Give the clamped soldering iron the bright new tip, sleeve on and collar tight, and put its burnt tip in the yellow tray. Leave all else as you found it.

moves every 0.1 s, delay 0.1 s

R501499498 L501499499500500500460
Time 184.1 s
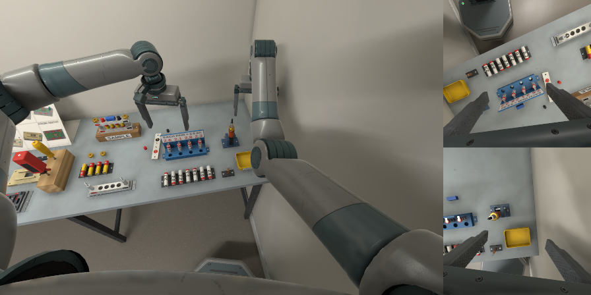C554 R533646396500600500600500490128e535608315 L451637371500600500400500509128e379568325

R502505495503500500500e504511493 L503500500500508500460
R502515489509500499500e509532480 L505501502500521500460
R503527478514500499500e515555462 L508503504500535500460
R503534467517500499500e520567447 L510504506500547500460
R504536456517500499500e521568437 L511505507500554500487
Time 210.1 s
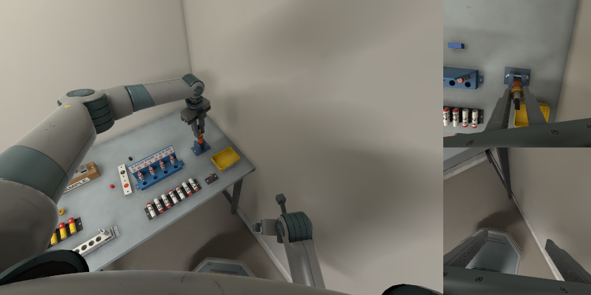C554 R549702295501598521600500496128e561655198 L475676396501600500566499575026e416586338

L500499499499430500500
L500499499499430500500
L500499499499431500500e503506498
L500499499499431500500
L500499499499430500500
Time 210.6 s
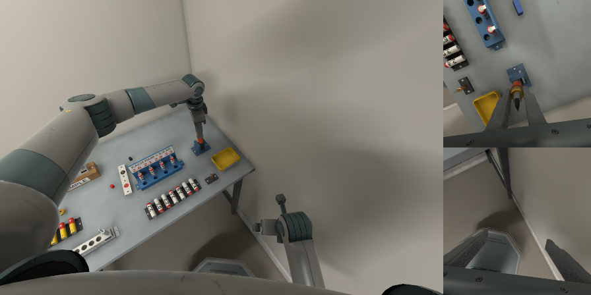C554 R549702295501598521600500496128e561655199 L474676396500600501458500591026e416589337

L500499499499430500500
L500499499499430500500e503508497
L500499499499430499500
L500499499500430499500
L500499499500431499500e503508498
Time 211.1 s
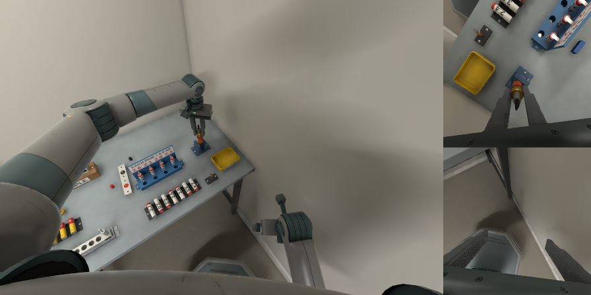C554 R549702295501598521600500496128e561655199 L474676396500600500400500508026e416592336

L500499499500431499500
L500498499500430500500
L500498499500430500500
L500497499500429500500e504509497
L500497499500428499500
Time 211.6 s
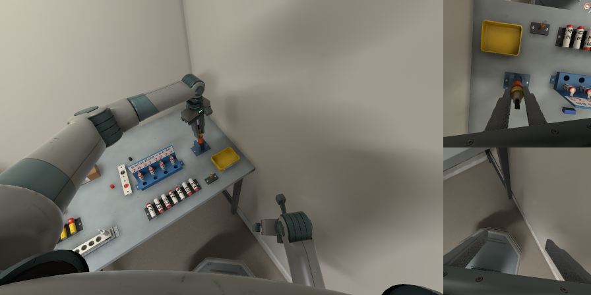C554 R549702295501598521600500496128e561655198 L475676396500600500444500417026e417597334

L500497499500428500500
L500497499500429500500
L500499499500447500500e504507497
L500499499500471500500
hold
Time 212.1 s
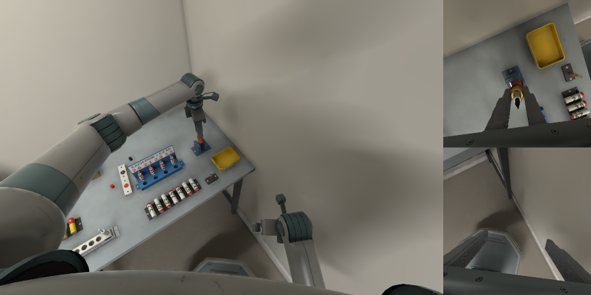C554 R549702295501598521600500496128e561655198 L475676396500600500538500407026e418601332

hold
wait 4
L501498498
hold
hold
hold
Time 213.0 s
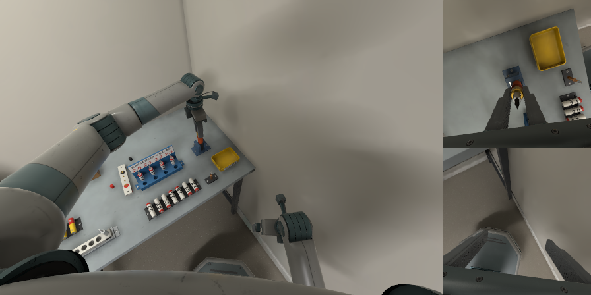C554 R549702295501598521600500496128e561655198 L475676396500600500541500409026e418601332

L500499499500499500510
L500499499500499500508
hold
L501492499
L501484499
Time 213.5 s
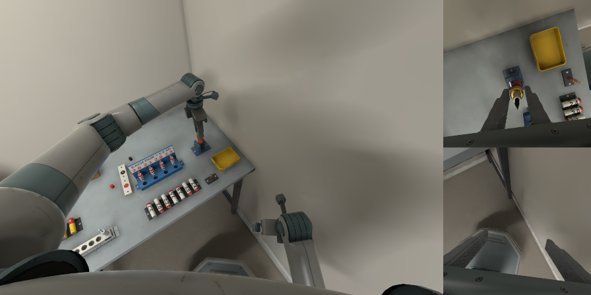C554 R549702295501598521600500496128e561655198 L475676396500600500542499409034e418601332

L500483499
hold
hold
hold
hold
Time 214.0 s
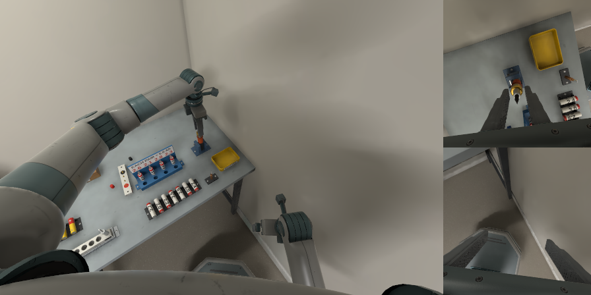C554 R549702295501598521600500496128e561655198 L475671396500600500542499409034e417600333

L501499499500500500465
hold
hold
L500499499
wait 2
L500495499
L501492499
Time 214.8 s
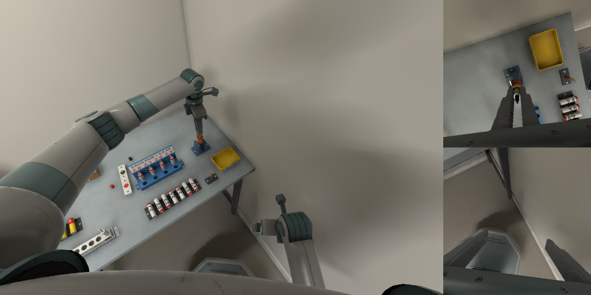C554 R549702295501598521600500496128e561655198 L475671396500600499542499409014e418600333

L501488500
L500486499
L500484499
L500485499
L501489499
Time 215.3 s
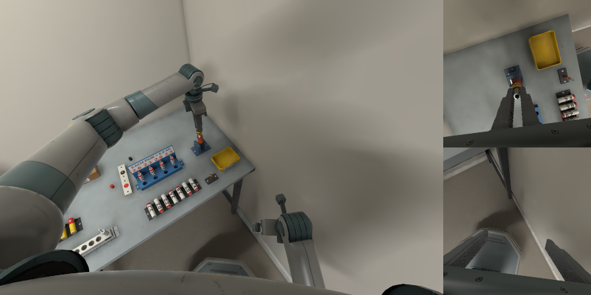C554 R549702295501598521600500496128e561655198 L475666396500600500542500409014e417598334

hold
hold
hold
L500486498
L500473498501501500500
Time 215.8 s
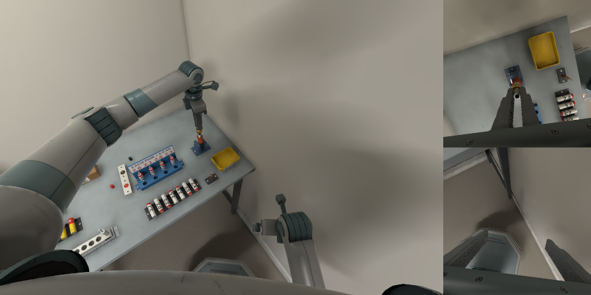C554 R549702295501598521600500496128e561655198 L475664396500600499542499409014e417597334

L500461498
L501458496500505500500e495480507
L504463486500519501500e492480506
L508473474500536501500
L511487464500550501500
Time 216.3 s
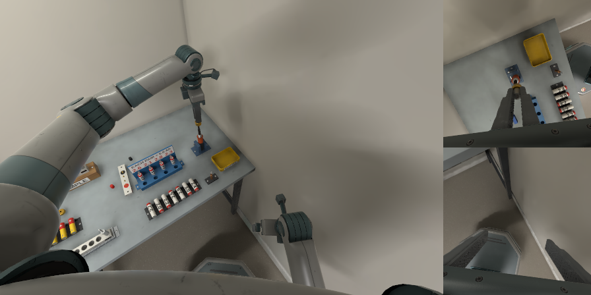C554 R549702294501598521600500496128e561655198 L476649394500600501530501404014e414591336

L513498460499556500500
L513508459499558500500
L514515458499558500500e491504495
L513519459499557500500e491504495
L513521459499557500500
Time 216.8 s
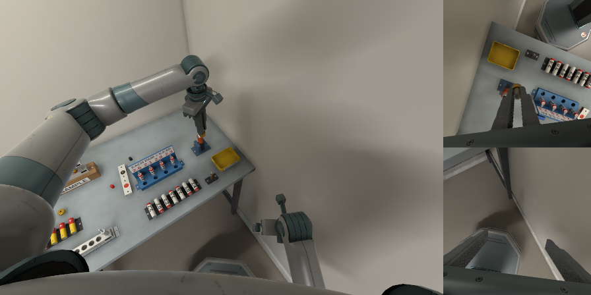C554 R549702295501598521600500496128e561655198 L481651377500600501448501415014e408591334

L513523459499558500500
L513524459500558500500
L513526459500558500500
L513527461500555500500e501506498
L510529469499543500500
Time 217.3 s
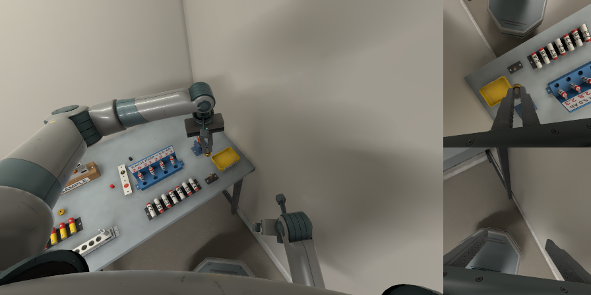C554 R549702295501598521600500496128e561655199 L487662359500600501401500486014e406594332

L506528480500528500500
L503520490500514500500
hold
L501502498
hold
